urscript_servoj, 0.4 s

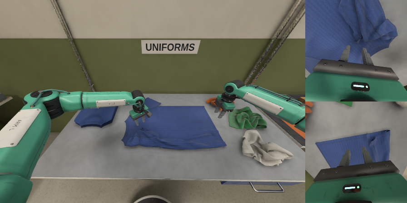R joints 78 62 -81 90 84 -89 -62, 609 -442 929, -1 0 -100, -100 0 1, 38. L joints 87 27 -101 97 -95 78 -74, 580 83 879, 0 0 -100, -59 81 0, 39. Torso joints 633. Base. Head 0 40. Camera 141 -2 1434, 76 0 -65, 0 -100 0
servoj([1.3552, 1.0842, -1.4074, 1.5765, 1.4682, -1.5526, -1.0872]) # right
rq_move(167) # right
servoj([1.5121, 0.4765, -1.7603, 1.6846, -1.6521, 1.3643, -1.2890]) # left
rq_move(165) # left
set_torso([0.633])
set_base([0.000, 0.000, 0.0000])
set_head([0.0005, 0.6970])

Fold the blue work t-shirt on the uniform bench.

servoj([1.5210, 0.4607, -1.7357, 1.6465, -1.6296, 1.3921, -1.0375]) # left
rq_move(156) # left
set_base([0.000, 0.000, 0.0002])
